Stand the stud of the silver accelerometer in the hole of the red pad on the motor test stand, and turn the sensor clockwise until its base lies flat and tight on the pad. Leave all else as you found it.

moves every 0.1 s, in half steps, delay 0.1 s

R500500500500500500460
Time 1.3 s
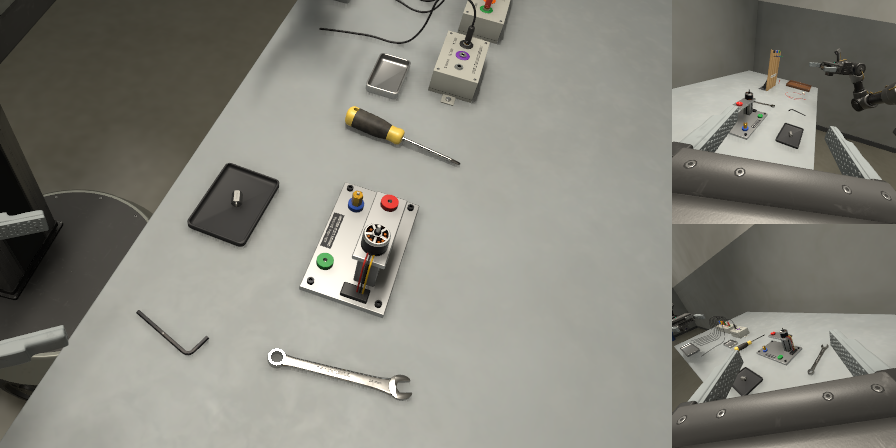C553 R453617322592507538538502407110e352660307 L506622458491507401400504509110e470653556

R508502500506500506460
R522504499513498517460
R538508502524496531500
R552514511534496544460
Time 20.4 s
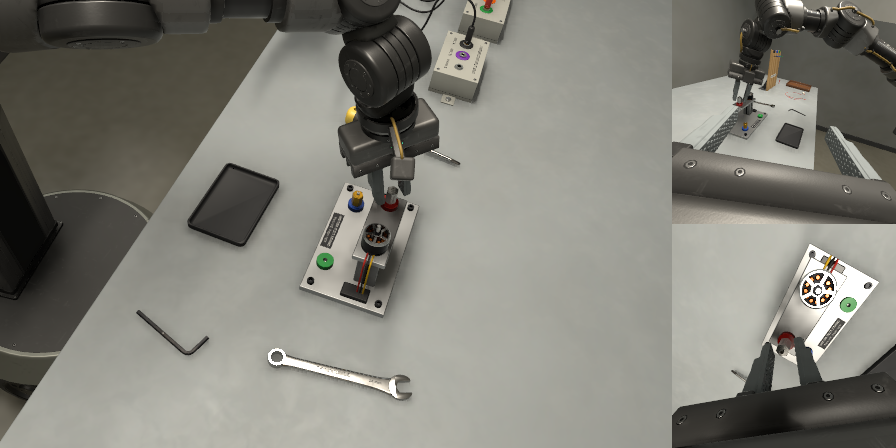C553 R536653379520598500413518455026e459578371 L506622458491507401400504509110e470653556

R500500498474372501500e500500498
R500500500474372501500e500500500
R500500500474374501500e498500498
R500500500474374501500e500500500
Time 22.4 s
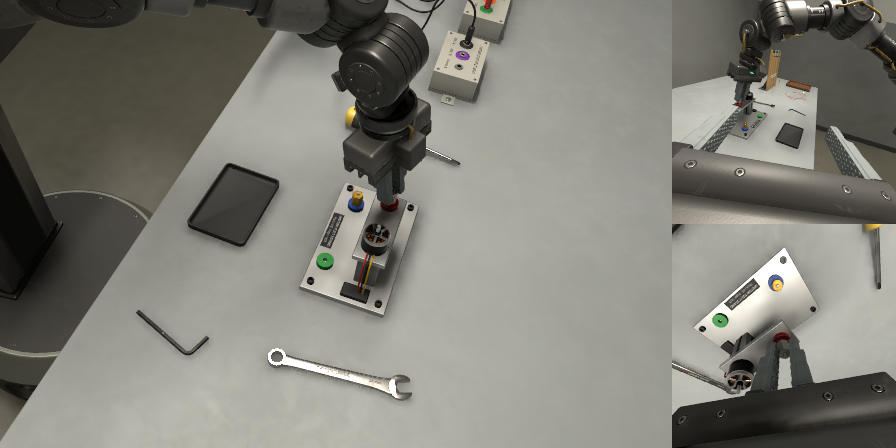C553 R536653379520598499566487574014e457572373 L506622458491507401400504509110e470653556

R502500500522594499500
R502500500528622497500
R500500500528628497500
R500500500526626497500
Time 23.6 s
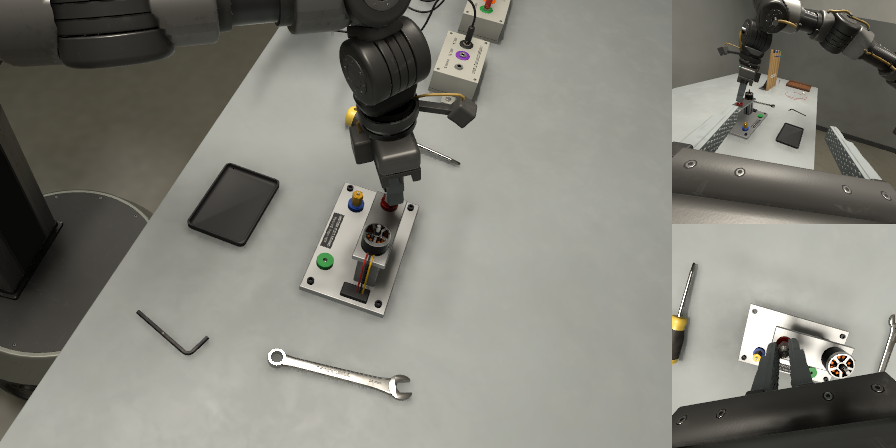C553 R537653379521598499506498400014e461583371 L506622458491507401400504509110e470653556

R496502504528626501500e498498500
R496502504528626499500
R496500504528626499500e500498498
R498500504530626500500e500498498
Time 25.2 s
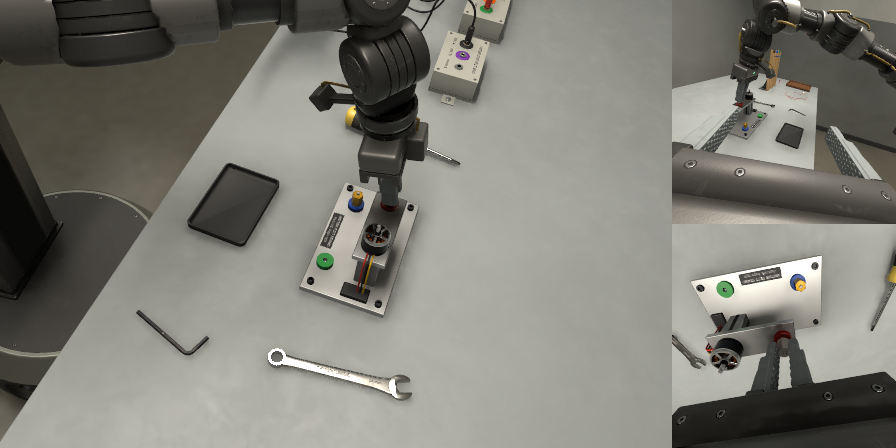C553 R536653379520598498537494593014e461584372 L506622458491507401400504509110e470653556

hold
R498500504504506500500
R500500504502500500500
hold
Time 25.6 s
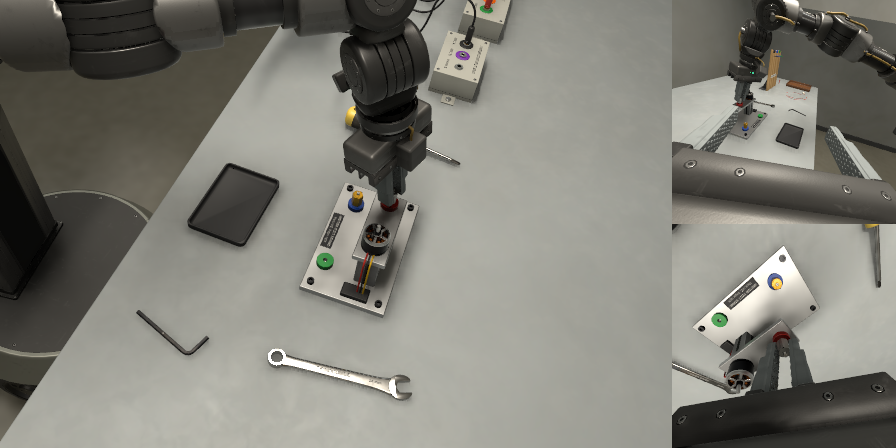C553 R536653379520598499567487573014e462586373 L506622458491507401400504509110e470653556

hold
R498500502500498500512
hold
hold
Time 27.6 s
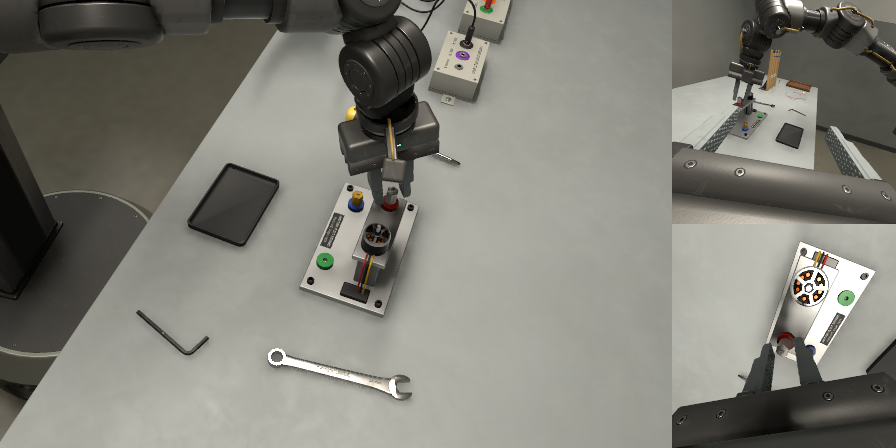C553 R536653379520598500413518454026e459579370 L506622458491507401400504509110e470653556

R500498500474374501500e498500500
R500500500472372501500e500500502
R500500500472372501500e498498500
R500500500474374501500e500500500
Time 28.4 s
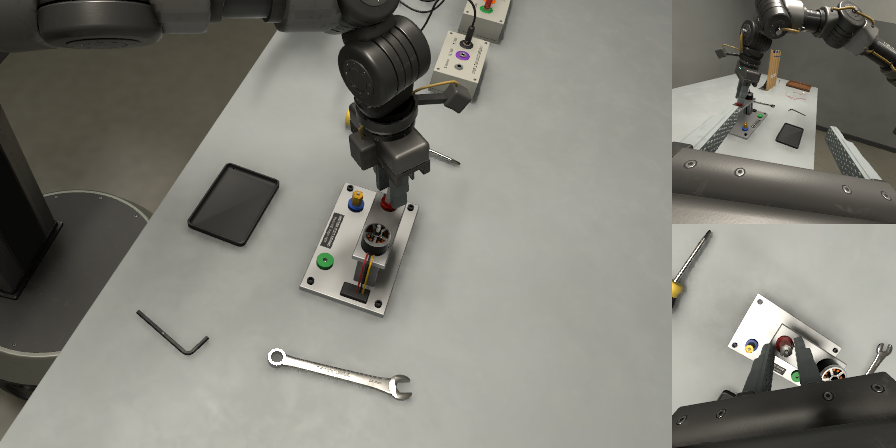C553 R536653379520598499563487423026e459578371 L506622458491507401400504509110e470653556

R498500500474374501500e500500498
R500500500474372501500
R500500500474372501500
R500500500474372501500
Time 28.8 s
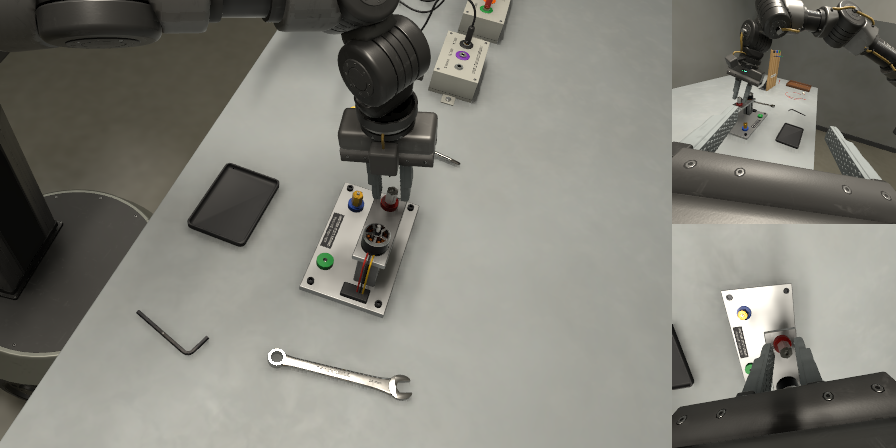C553 R536653379520598500598480491026e459578371 L506622458491507401400504509110e470653556

R498498500474372501500
R498500500480400501483
R500498498488448499500
R500500500
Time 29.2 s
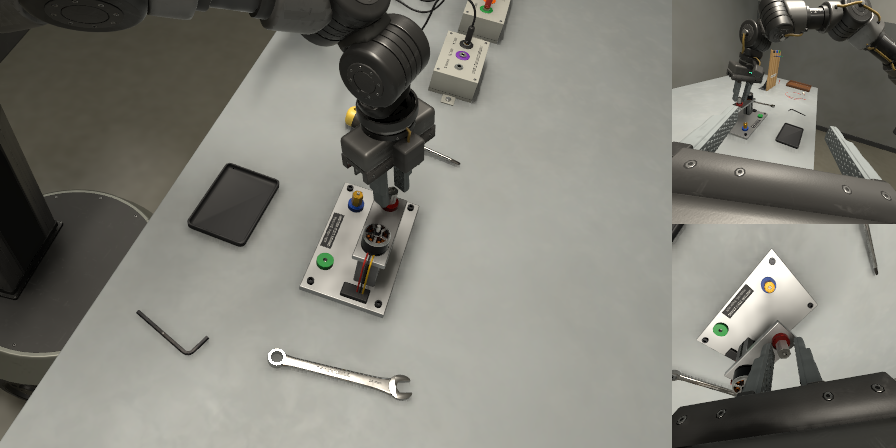C553 R536653379520598500571486569026e457572372 L506622458491507401400504509110e470653556

hold
hold
hold
R500500502506526498500
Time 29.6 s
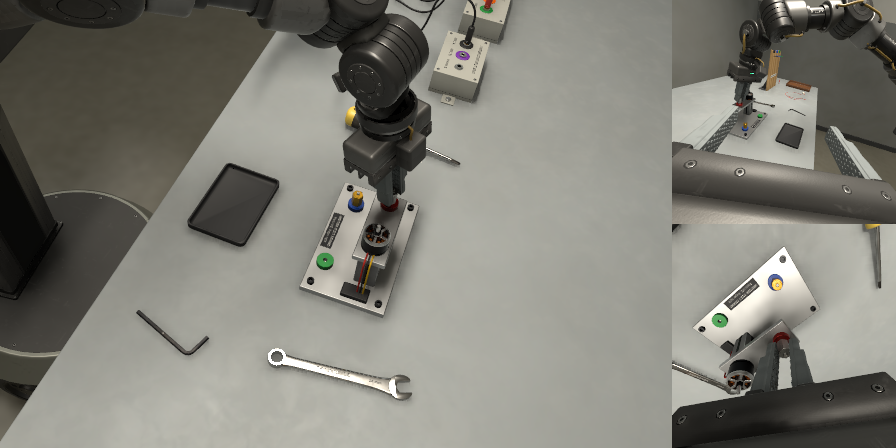C553 R536653379520598499566487574014e457572373 L506622458491507401400504509110e470653556

R500500502516572499500
R500500502526610499500
R500500502530626498500
R500500502528628497500
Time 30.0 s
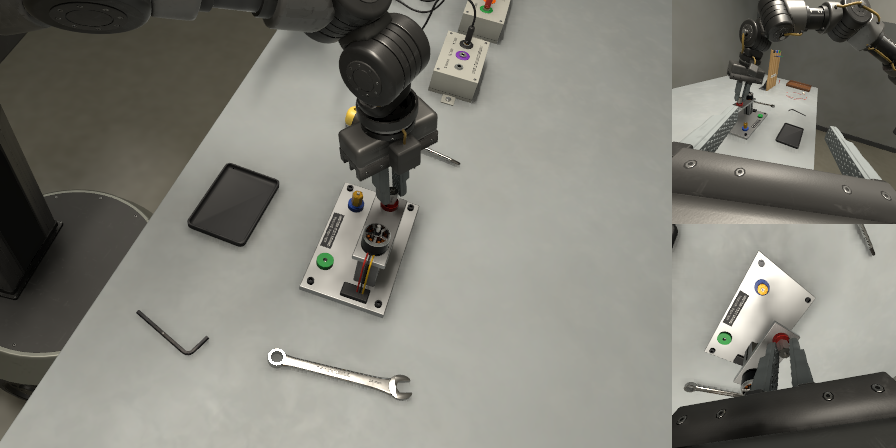C553 R536653379520598499590482540015e458574372 L506622458491507401400504509110e470653556

R500500500528628497500
R498500500528628499500
R498502500528628497500
R498502500526628499500
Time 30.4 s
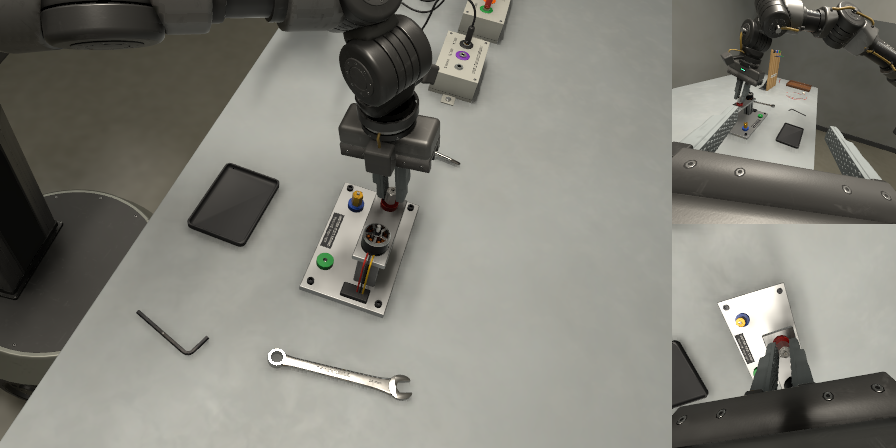C553 R537653379520598500586482453015e460580371 L506622458491507401400504509110e470653556

R496502502526628499500e506518502
R496502502528628499500e504510500
R496502502528628499500e500502496
R496502502528628501500e500502502
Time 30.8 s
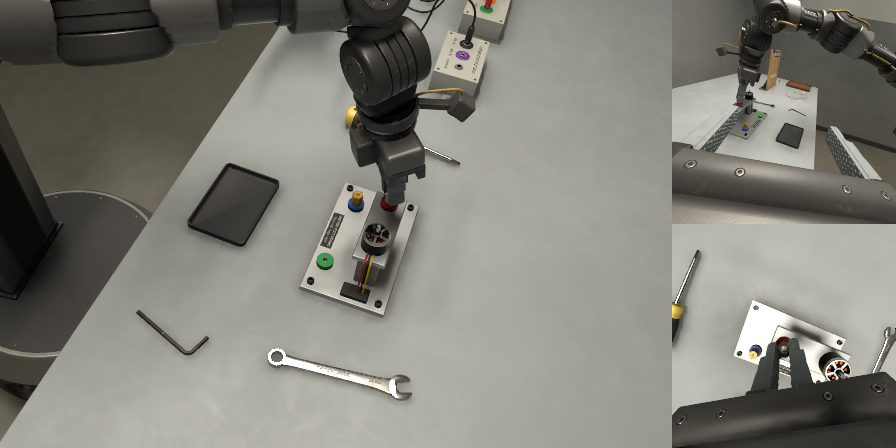C553 R537653379521598499517496402014e461583371 L506622458491507401400504509110e470653556

R496502504528626501500e500500502
R496502504528628499500e500500498
R496500504528628499500e500500498
R496500504530628500500e500502496
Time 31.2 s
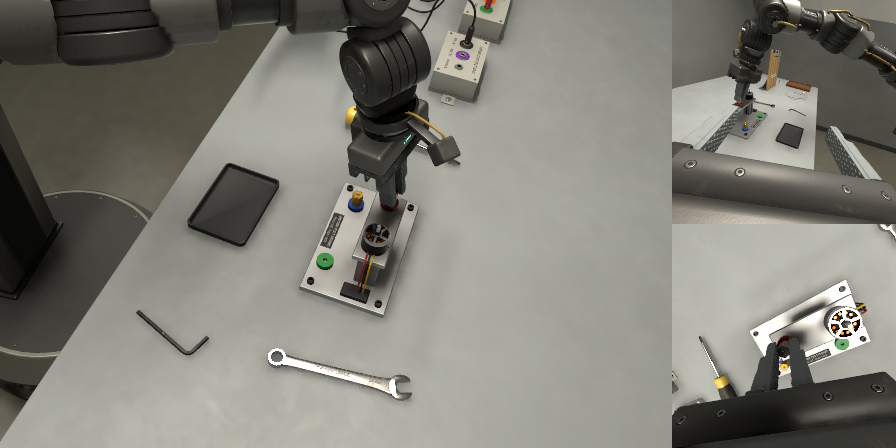C553 R537653379521598499436513424014e461583371 L506622458491507401400504509110e470653556

R498500504530628500500e500502498
R498500504530628500500e500502498
R498500504528628499500e500500498
R498500504528628499500e498500494
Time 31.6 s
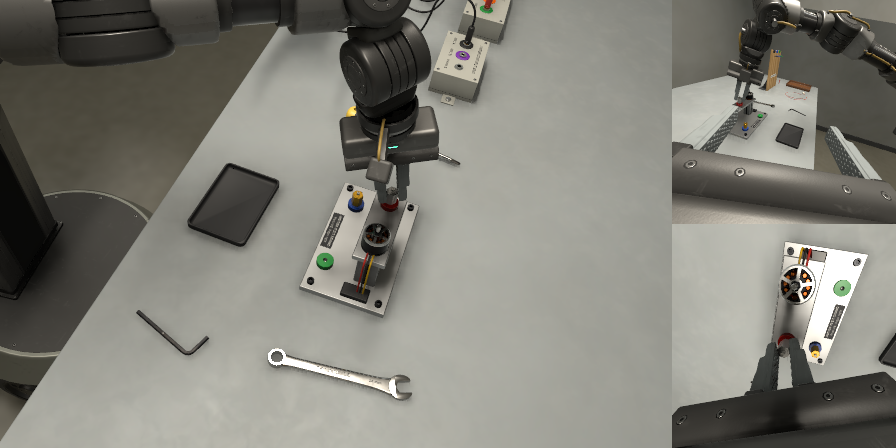C553 R536653379520598499403520516015e461583372 L506622458491507401400504509110e470653556

R498500504526626499500e498498496
R498502504528628499500e498498496
R498502504528628499500e500500498
R498502504528628499500e500500496
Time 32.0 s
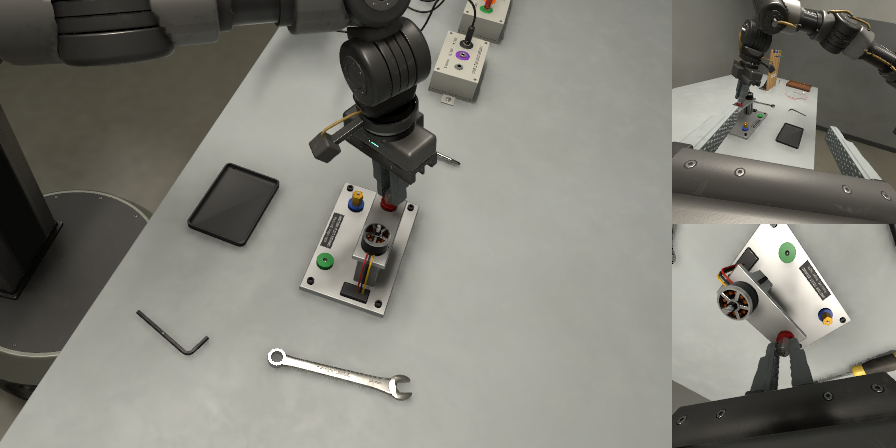C553 R536653379520598500452510587014e461583371 L506622458491507401400504509110e470653556

R498502504526628499500e500502498
R498502504528628499500
R498502504528628499500e506518506
R498502504524602501500
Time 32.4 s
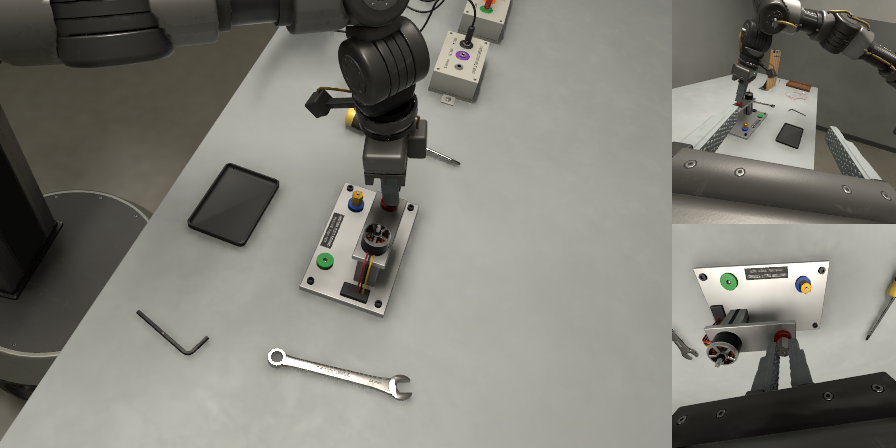C553 R536653379521598498526496597014e461584371 L506622458491507401400504509110e470653556

R498502504514556501500
hold
hold
hold
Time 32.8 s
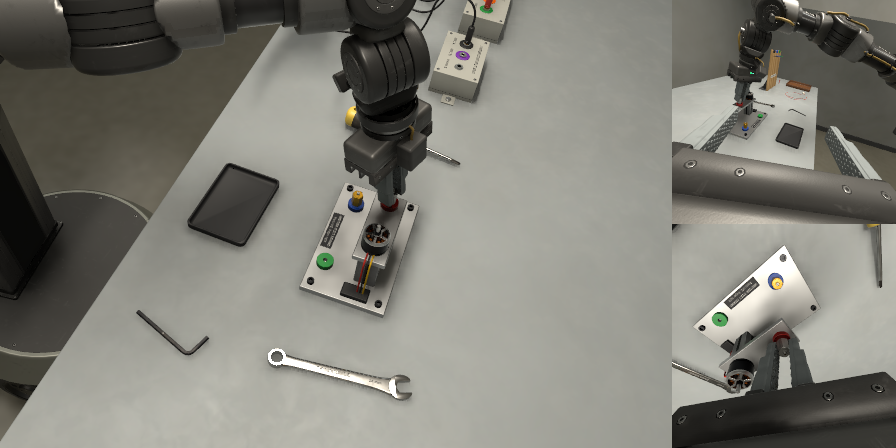C553 R536653379520598498566488574014e462586373 L506622458491507401400504509110e470653556

R500500500500500500500
hold
hold
hold
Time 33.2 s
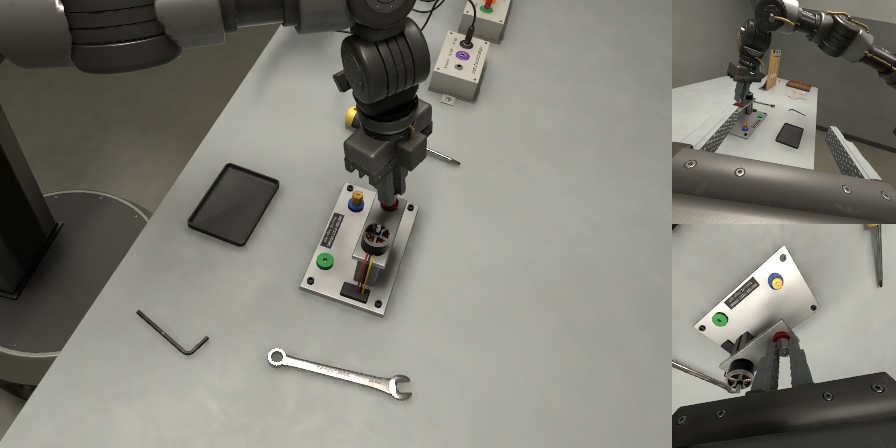C553 R536653379520598498566488574014e462586373 L506622458491507401400504509110e470653556

R500500500500500500512
hold
hold
hold
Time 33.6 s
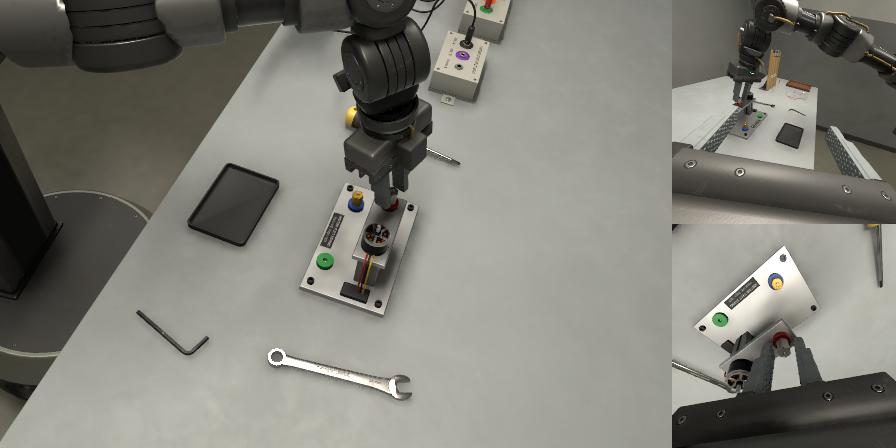C553 R536653379520598498567488574026e462586374 L506622458491507401400504509110e470653556

R500500500498482500500
R500500502490436499500
R498500502482394501500
R498500502476376501500
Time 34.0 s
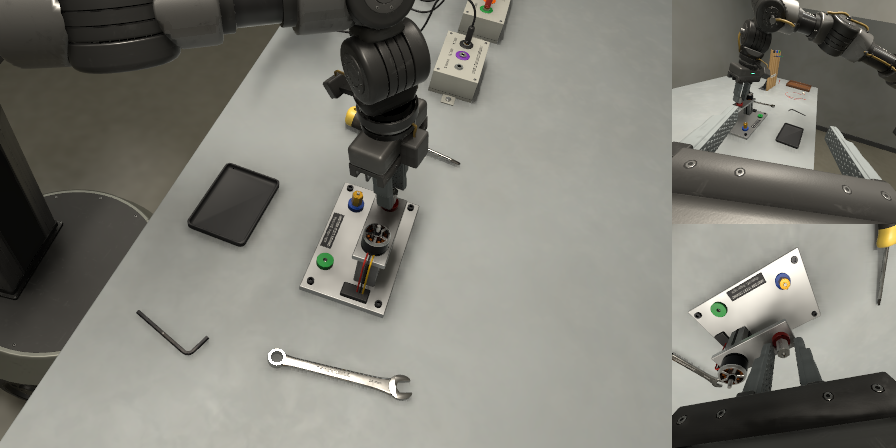C553 R536654379520598499544491589026e462585373 L506622458491507401400504509110e470653556

R500500502474372501500
R500500500474372499500e492470494
R500500500474372501500
R498500498474376501500e494484498
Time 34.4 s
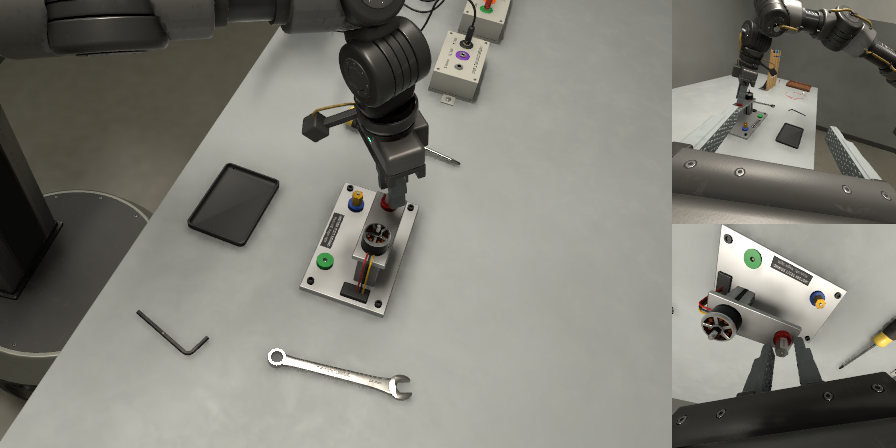C553 R536654379520598500459509591026e460581371 L506622458491507401400504509110e470653556

R498498500474374501500e498496498
R500498500474374499500e500500496
R500500500474372499500e502498500
R500500500472372501500e498500500
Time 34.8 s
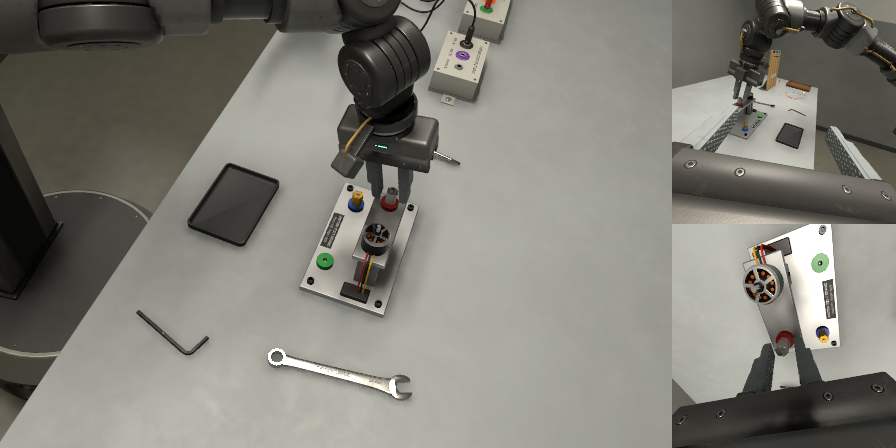C553 R536654379520598500405520524026e459579370 L506622458491507401400504509110e470653556

R500498500472374501500e500498504
R500500500474374501500e500500500
R500500500474372501500e500500498
R500500498474372501500e500500500
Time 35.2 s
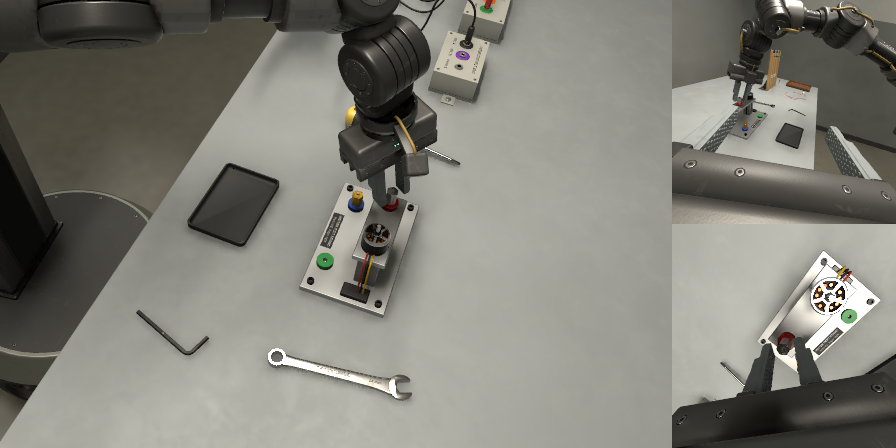C553 R536654379520598500422516440026e459579371 L506622458491507401400504509110e470653556

R500500500474372501500e500502502
R500500500474374501500e500500502
R500500500474374499500e500500496
R500498500474372499500e500500496
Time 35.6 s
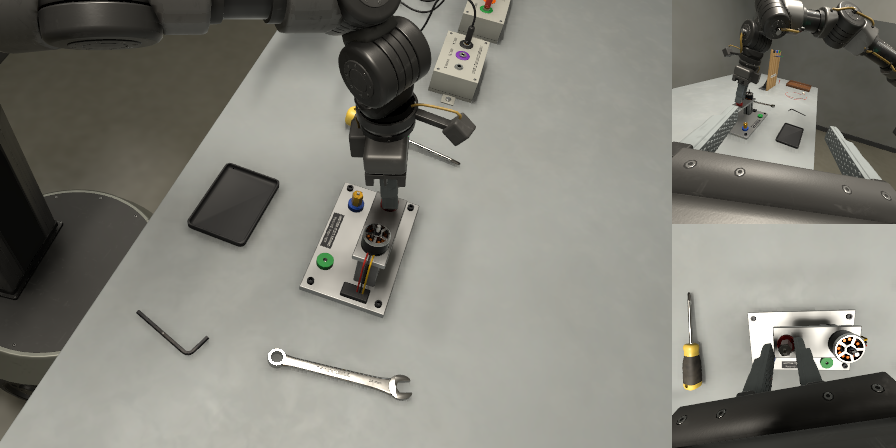C553 R536654379520598500497500400026e459579371 L506622458491507401400504509110e470653556

R498500500474372501500e500500500
R498500500472372501500e500498502
R500500500472374501500e500500502
R500498500474374501500e500500500
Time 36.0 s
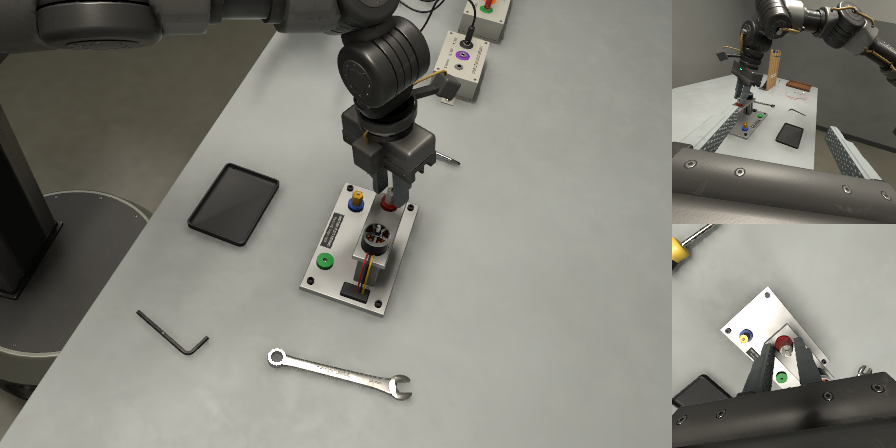C553 R536654379520598499575484436026e459579370 L506622458491507401400504509110e470653556

R500500500474372501500
R500500500474372501500
R500500500474372501500
R500498500474374501500e494480506
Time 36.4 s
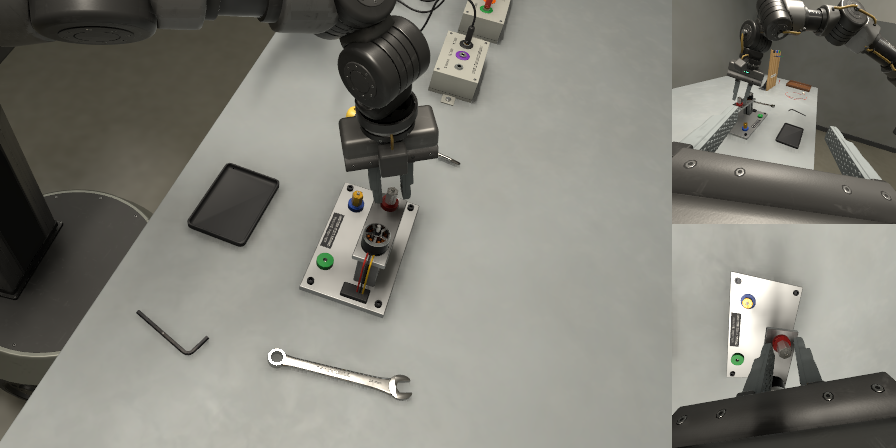C553 R536654379520598500596480520026e459576371 L506622458491507401400504509110e470653556

R498500500478392501483
R500500500488438499500
R500500498496478500500
hold
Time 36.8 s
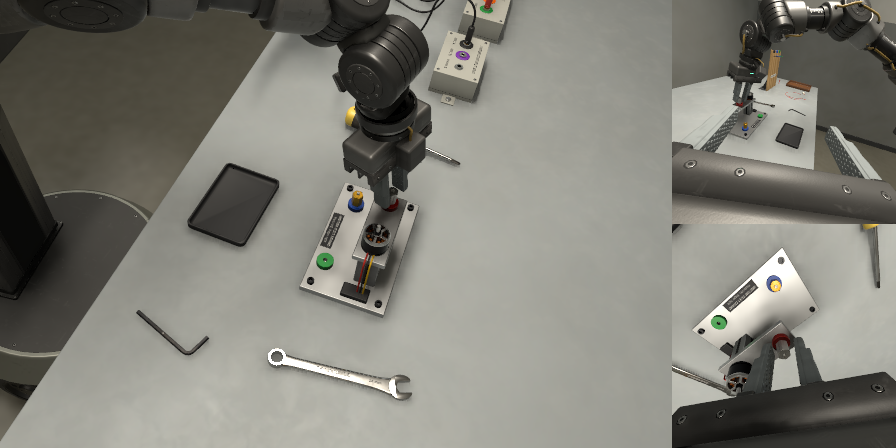C553 R536654379520598500566486574026e457573372 L506622458491507401400504509110e470653556

hold
hold
hold
hold
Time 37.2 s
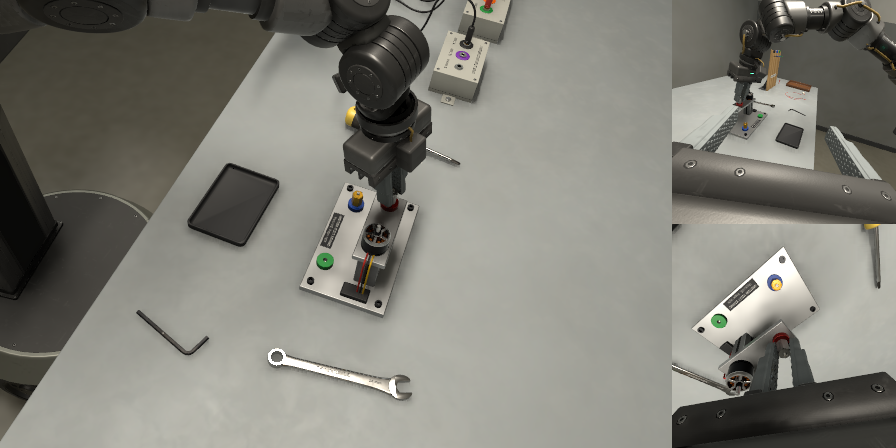C553 R536654379520598500566487574015e457573372 L506622458491507401400504509110e470653556

R500500502
hold
R500500502504518500500
R500500502514562499500
R500500502522604497500
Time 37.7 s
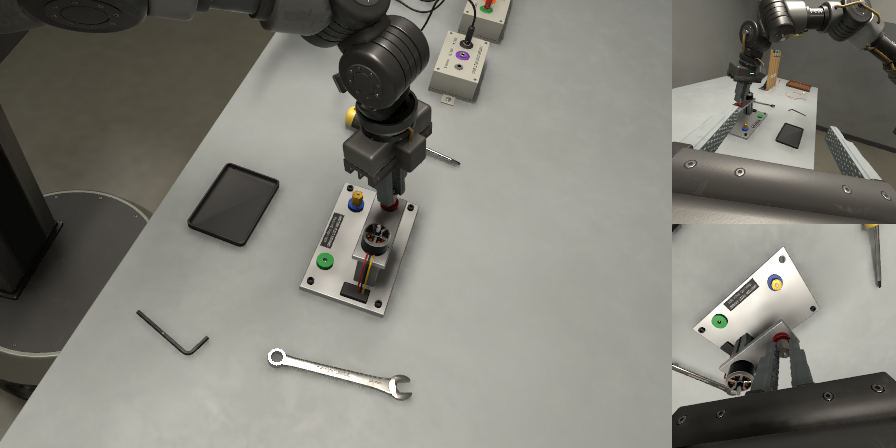C553 R536654379520598499569487571014e458573372 L506622458491507401400504509110e470653556

R500500502528624497500
R500500502528628497500
R500500502528628497504
R498500502528628499500
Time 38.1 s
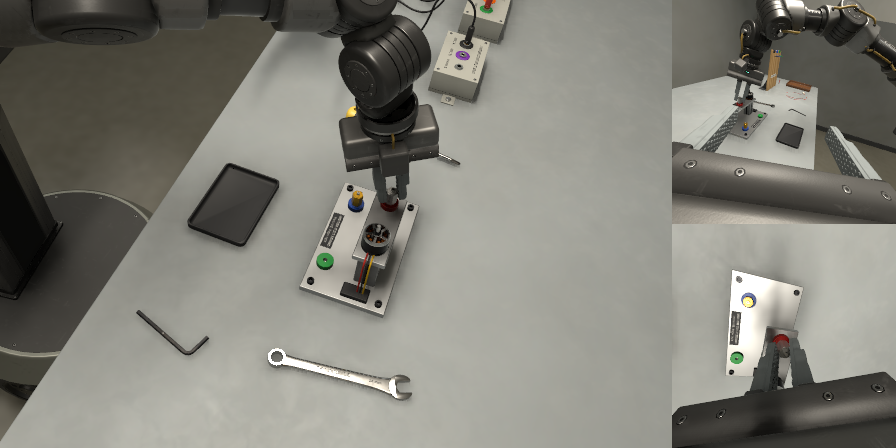C553 R536654379520598499597480489015e459579371 L506622458491507401400504509110e470653556

R498500502528628499500
R498502500528628499500
R496502502526628499500e502514496
R496502502526628499500e500504498
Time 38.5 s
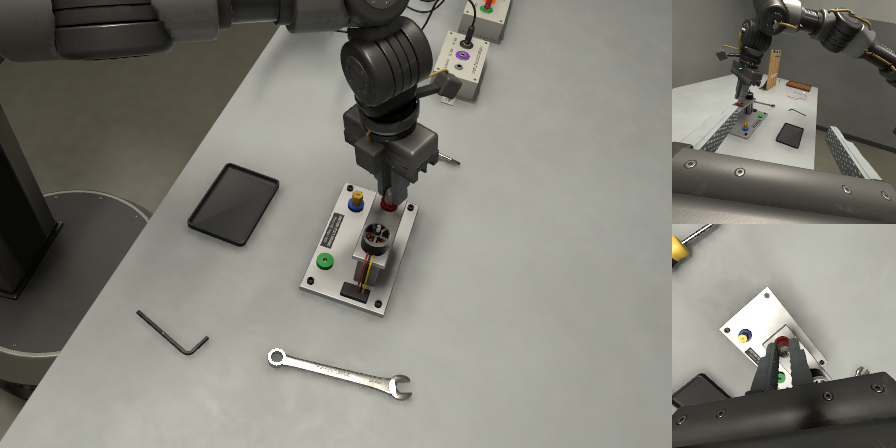C553 R537653379520598500561487422014e461583371 L506622458491507401400504509110e470653556

R496502502526628499504e498498496
R496502504528628499500e500502496
R496500504528628499500e500502498
R496502504530628502500e502504504
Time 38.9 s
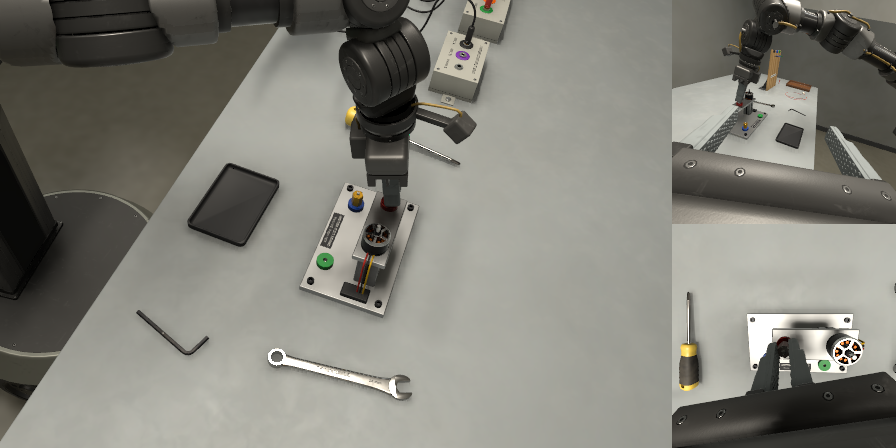C553 R537654379521598499468506406014e461583371 L506622458491507401400504509110e470653556

R496500504530628500500e502500500
R498500504528628499500e498500496
R498500504528626499500e498498496
R498500504528628499500e498498498
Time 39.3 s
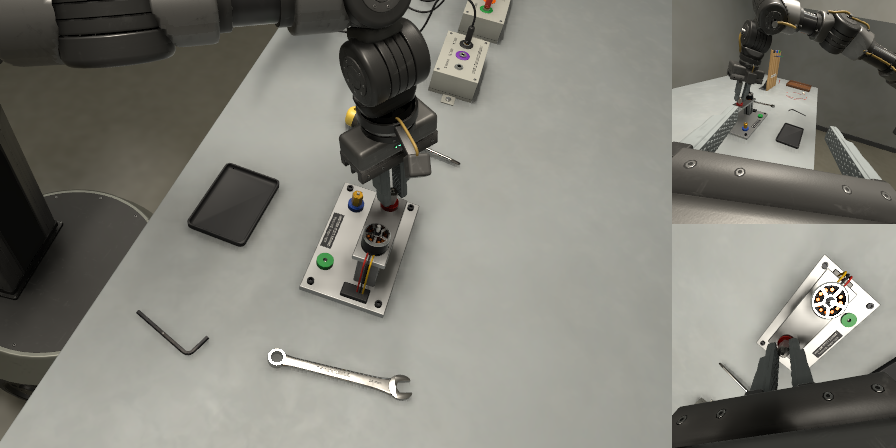C553 R536654379520598499407519467015e461583371 L506622458491507401400504509110e470653556

R498500504528628499504e498500496
R498500504528626499500e498502494
R498500504528628497500e500502494
R498500504528628499500e500502496
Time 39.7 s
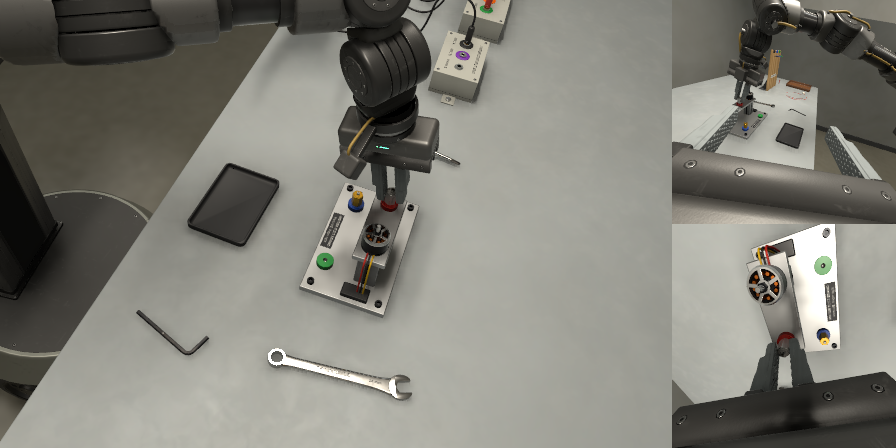C553 R536654379520598499412518544015e461583371 L506622458491507401400504509110e470653556

R498500504528628499500e500500498
R498500504528626499500e500500498
R498500504526628499504e498500498
R498500504526626499500e500500500
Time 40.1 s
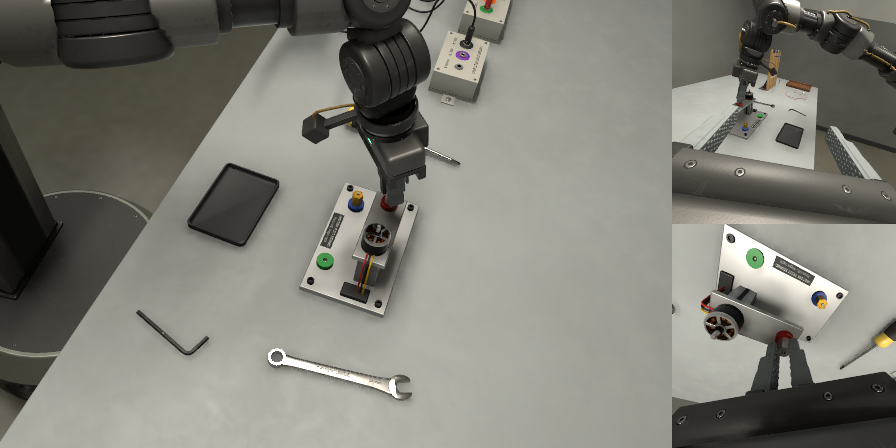C553 R536654379521598500479505598014e461584371 L506622458491507401400504509110e470653556

R498500504528626499500
R498502504526608499500
R498502504518566501500
R498500504508524500500
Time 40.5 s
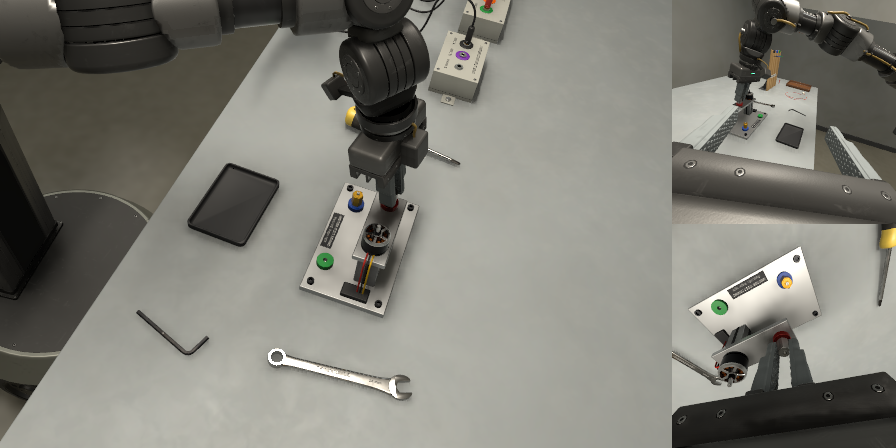C553 R536654379521598499558489581014e461585372 L506622458491507401400504509110e470653556

hold
hold
R498498500500500500500
hold
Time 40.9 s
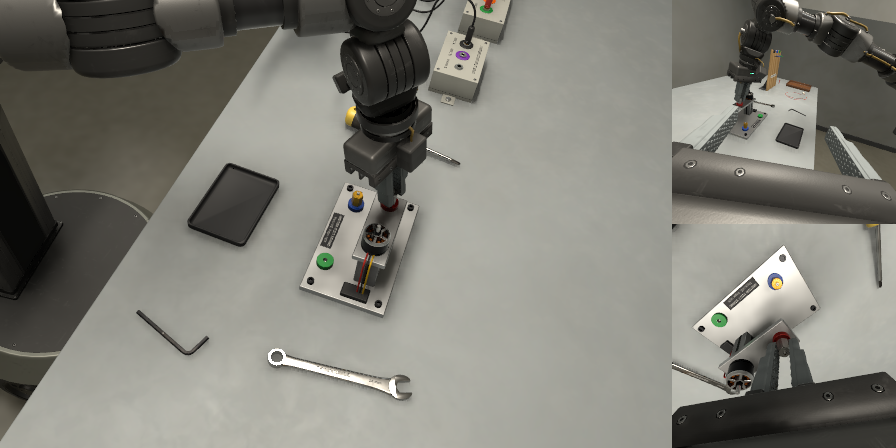C553 R536654379520598499566487574014e462586372 L506622458491507401400504509110e470653556

hold
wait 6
R498498500500500500512
hold
hold
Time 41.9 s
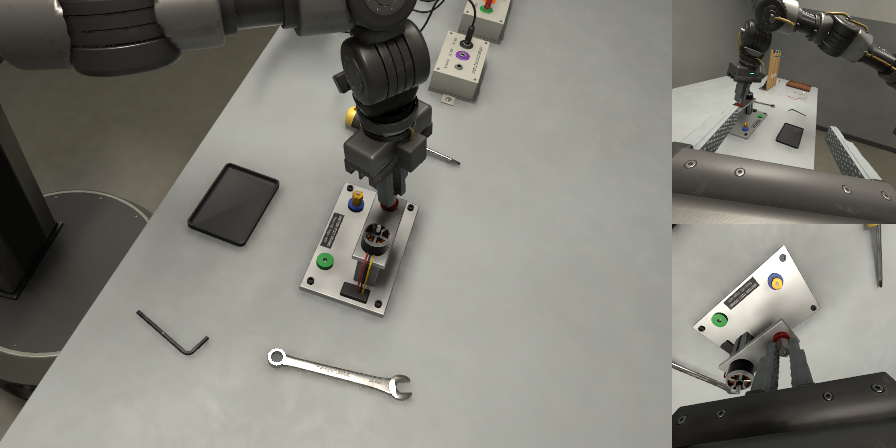C553 R536654379520598499566487574014e462586373 L506622458491507401400504509110e470653556

hold
hold
hold
R500500500498478500500
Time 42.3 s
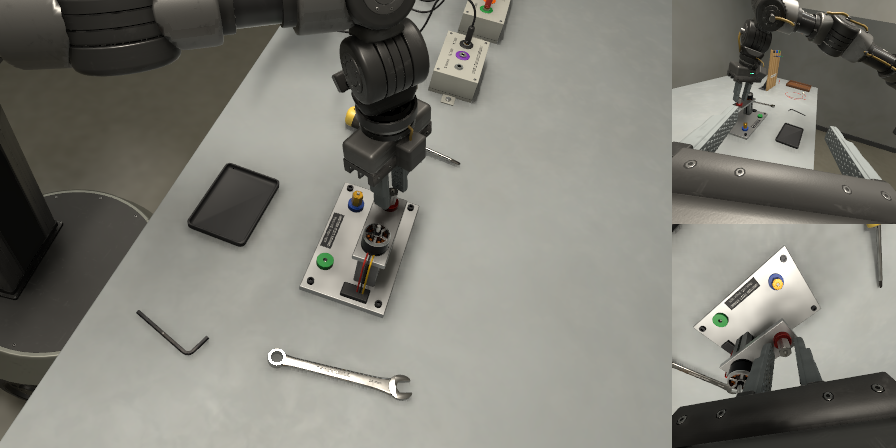C553 R536653379520598499566487574026e462586373 L506622458491507401400504509110e470653556

R500502502488432499500
R500502502478392501500
R500500502474374501500
R500500502474372501500
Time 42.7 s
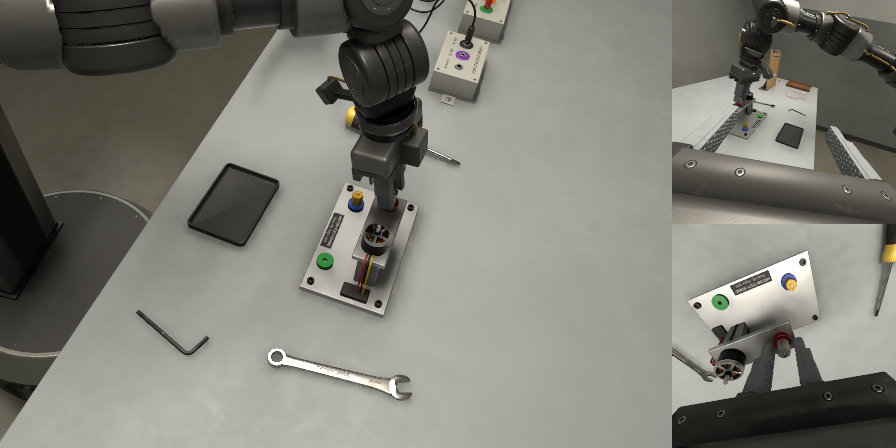C553 R536654379520598499533494594026e461584371 L506622458491507401400504509110e470653556

R500500502474372501500e488466493
R498500500474372501500e492474498
R498498498474374501500e496486500
R500500500474374501500e498500498
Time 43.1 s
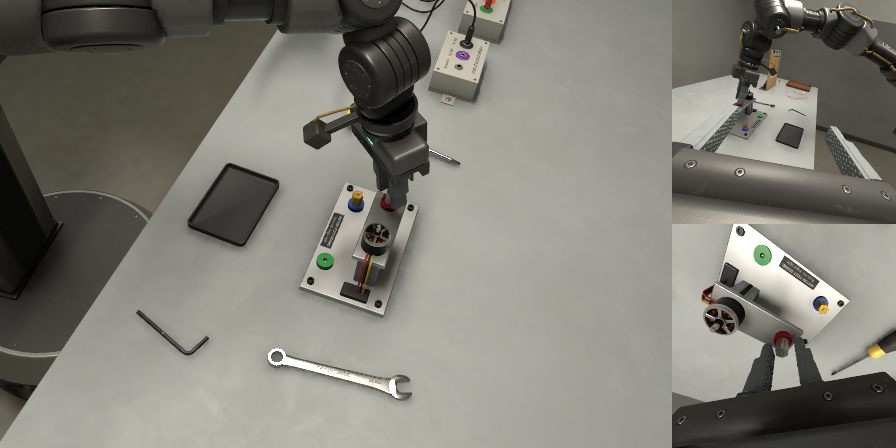C553 R536654379520598500448511584026e459579371 L506622458491507401400504509110e470653556

R502500500474374499500e500500498
R500500500474374501500e498500498
R500498500474374501500e498498500
R498498500474374501500e500498502
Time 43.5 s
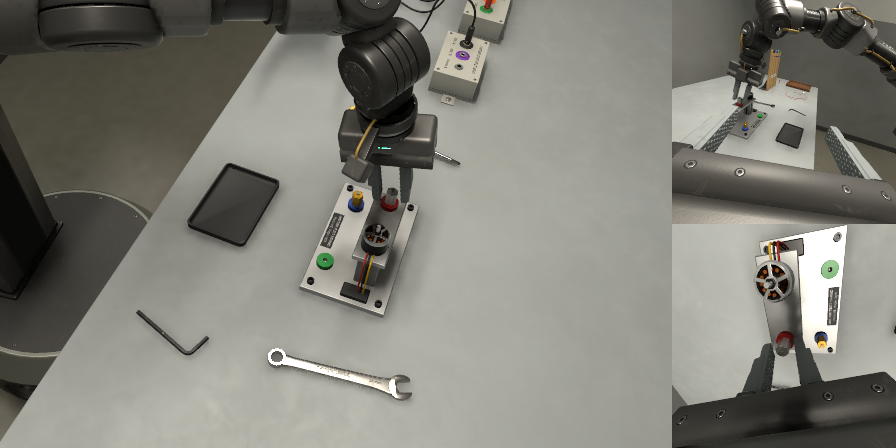C553 R536654379520598500403520511026e459579370 L506622458491507401400504509110e470653556

R500500500472372501500e500500502
R500500500478396499474e502504498
R500500500488440499500
hold
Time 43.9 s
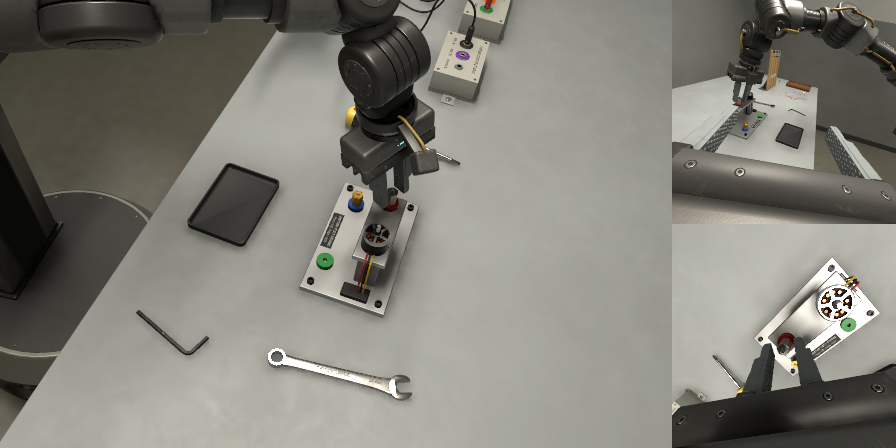C553 R536654379520598500428515432026e459579371 L506622458491507401400504509110e470653556

hold
hold
hold
R502498500504522498500
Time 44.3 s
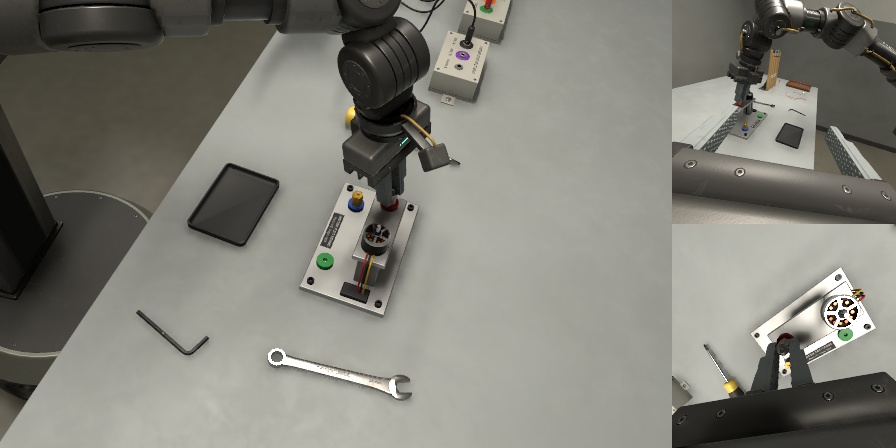C553 R536654379520598500434513426014e459579371 L506622458491507401400504509110e470653556

R502498500514566499500
R502498500522604497500
R502500500528622497500
R500500500528624497500e502514492
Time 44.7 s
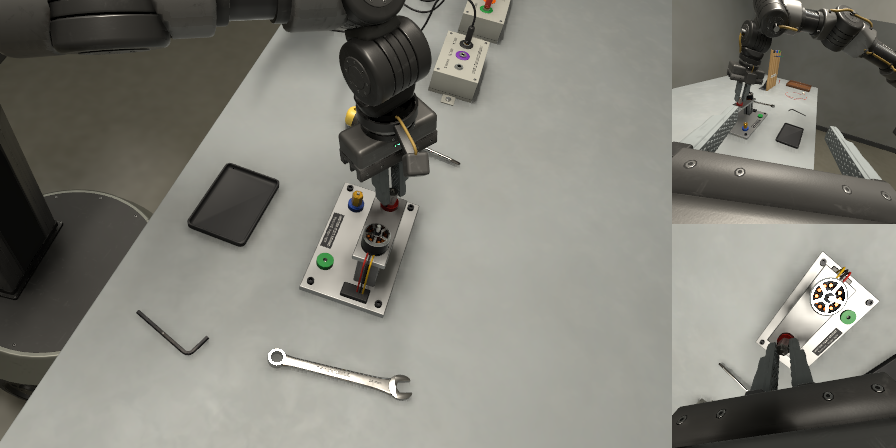C553 R536654379520598499411517458014e460582372 L506622458491507401400504509110e470653556

R500500500526622497500e500506494
R498502500526622497500e500498492
R498502500526622499500e498500494
R496502500526624499500e498498494
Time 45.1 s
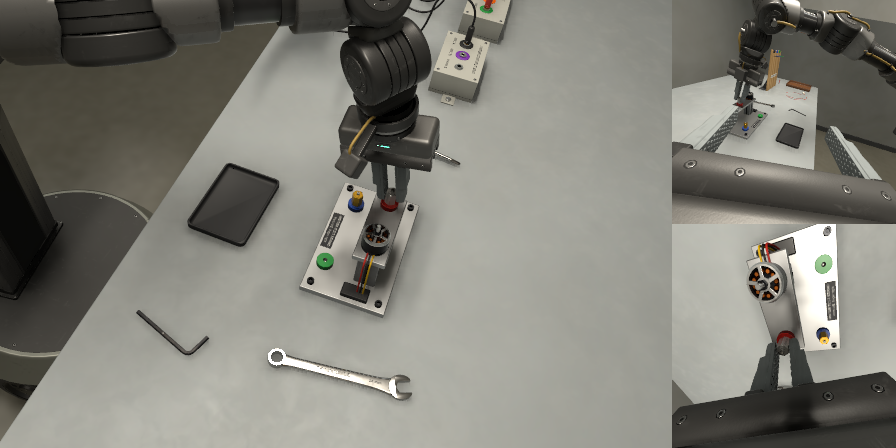C553 R537654379520598499411519542015e461584372 L506622458491507401400504509110e470653556

R496502500526624499500e500502496
R496502502522602499500e500498496
R496502502512558501500
hold
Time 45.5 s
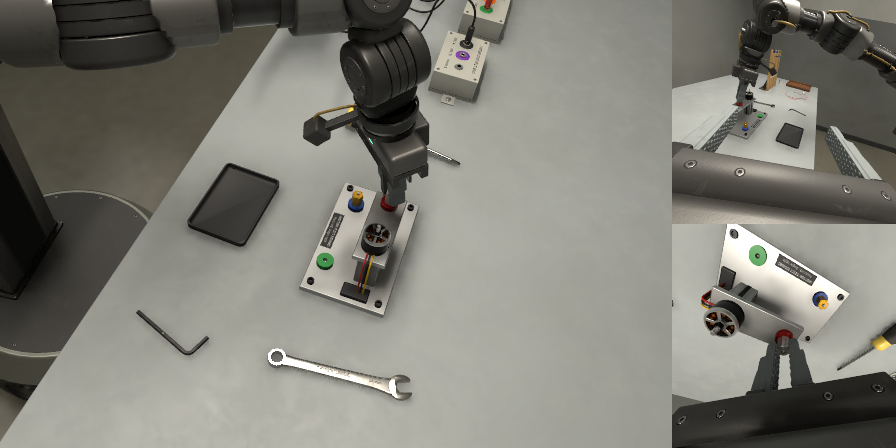C553 R537654379521598500471506596013e461584371 L506622458491507401400504509110e470653556

hold
R494502502504514502500
R494502502506528500500
R494502502508536500500e500498498
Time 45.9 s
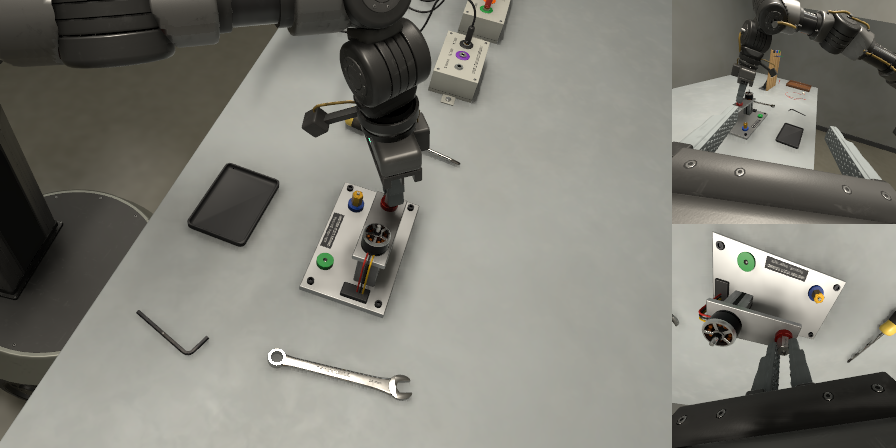C553 R537654379521598499483504598013e461584371 L506622458491507401400504509110e470653556

R494502504508536500500
R494502504510536503500
R494502504510538503500e500498500
R496502504510538501500
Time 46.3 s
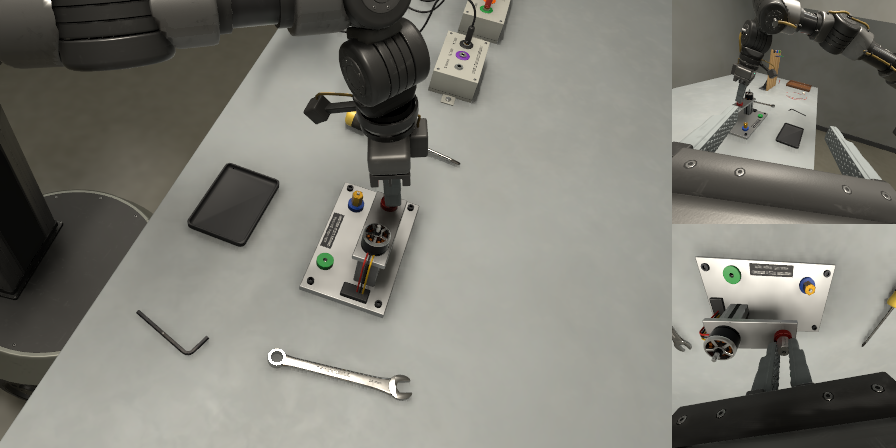C553 R537654379521598499509499600013e461584371 L506622458491507401400504509110e470653556

R496502504510536501500
R496502504512536501500
R496502504510534501500
R496502504508524500500
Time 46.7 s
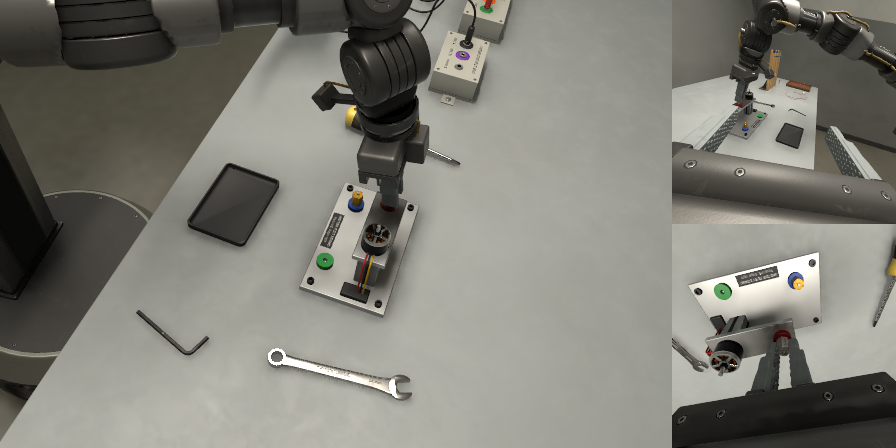C553 R537654379521598499534494594014e461584371 L506622458491507401400504509110e470653556

hold
hold
hold
R500500500500500500500
